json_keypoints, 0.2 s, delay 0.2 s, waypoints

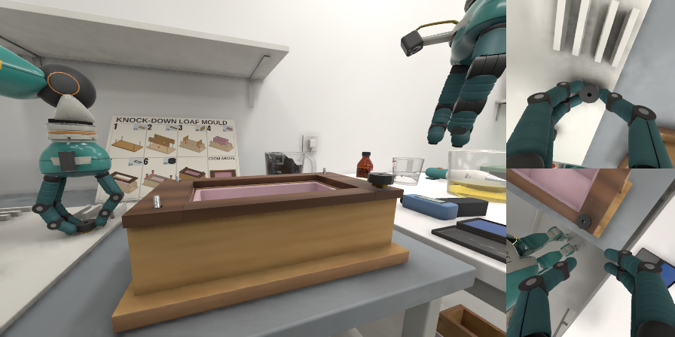R 434 -209 191, -7 25 -97, 81 -55 -20, 40, tips 0 -29 146, 12 28 147, -12 28 147. L 457 356 28, 0 1 -100, 56 -83 -1, 21, tips 0 20 145, 12 -18 146, -12 -19 146. Base. Head 7 9. Camera 196 11 173, 98 11 -15, 12 -99 0
{"right": {"points": [442.8, -239.0, 307.1, 409.6, -192.4, 197.4, 458.3, -225.7, 185.1], "thumb": [0.0, -29.4, 145.7], "index": [11.5, 28.0, 146.8], "middle": [-11.5, 28.0, 146.8]}, "left": {"points": [456.0, 354.3, 147.8, 468.2, 338.5, 27.7, 444.9, 372.5, 27.9], "thumb": [0.0, 19.8, 144.8], "index": [11.5, -18.2, 146.4], "middle": [-11.5, -18.9, 145.9]}, "base": [0.0, 0.0, 0.000], "head": [0.116, 0.150]}

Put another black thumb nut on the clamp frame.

{"right": {"points": [444.5, -216.2, 311.9, 408.5, -182.2, 198.5, 465.2, -201.2, 190.8], "thumb": [0.0, -30.6, 145.9], "index": [11.5, 28.1, 146.9], "middle": [-11.5, 28.1, 146.9]}, "left": {"points": [455.5, 353.9, 148.6, 463.8, 344.5, 28.5, 449.2, 366.4, 28.7], "thumb": [0.0, 11.6, 141.9], "index": [11.5, -11.2, 144.4], "middle": [-11.5, -11.9, 143.8]}, "base": [-0.2, 0.0, 0.000], "head": [0.114, 0.150]}
